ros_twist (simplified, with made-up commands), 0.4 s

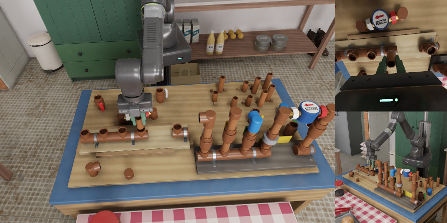R 617 -229 132, 0 0 -100, 20 98 0, 23. Base. Camera 1144 -236 763, -65 14 -75, 25 97 -3

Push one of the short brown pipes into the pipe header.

twist: {linear: {x: 0.000, y: 0.003, z: -0.032}, angular: {x: 0.00, y: 0.00, z: 0.00}}
gripper: {position: 0.001}
cmd_vel: {linear: {x: 0.000, y: 0.000}, angular: {z: 0.000}}
